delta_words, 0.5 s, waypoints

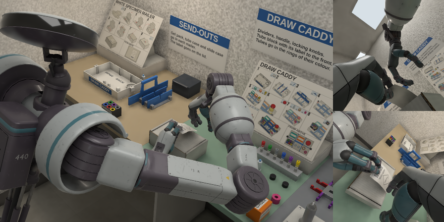R 223 950 1312, 29 96 -3, -65 22 73, 56, tips 22 20 153, 30 96 154, 6 96 154. L 113 976 1300, 42 12 90, -10 99 -8, 0, tips 21 -49 153, 30 -67 154, 6 -67 154. Base. Camera 1963, 4 56 83, 100 -7 0

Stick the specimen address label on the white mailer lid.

R left 31 down 26 away 31 ccw 1 close 1t500500500i501500500m500500500 L down 9 away 2 tipaway 1 tipright 1t500499500i500501499m500501500 B500500500
